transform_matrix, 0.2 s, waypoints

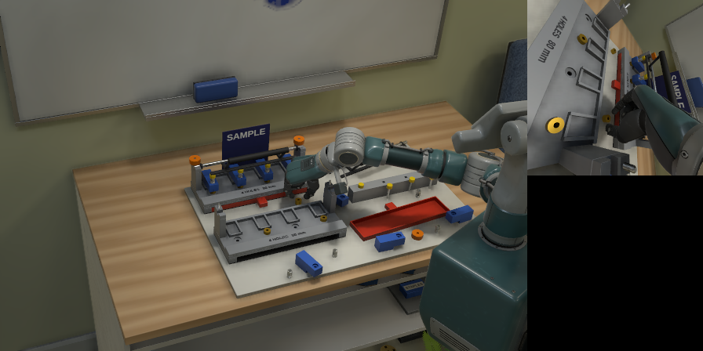R 646 -161 39, 23 -24 -94, 72 70 0, 11, tips 15 28 125, 15 65 125, 6 44 74, -10 40 66, -21 39 59. Camera -320 953 1197, 56 -57 -60, -69 -72 4
matrix: -0.659 0.718 0.225 0.646 0.678 0.696 -0.238 -0.161 -0.328 -0.004 -0.945 0.039; gripper: 0.011; thumb: 0.015 0.028 0.125; index: 0.015 0.065 0.125; middle: 0.006 0.044 0.074; ring: -0.010 0.040 0.066; little: -0.021 0.039 0.059

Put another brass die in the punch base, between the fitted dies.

matrix: -0.659 0.718 0.225 0.646 0.678 0.696 -0.237 -0.160 -0.327 -0.004 -0.945 0.028; index: 0.015 0.065 0.126; middle: 0.006 0.044 0.073
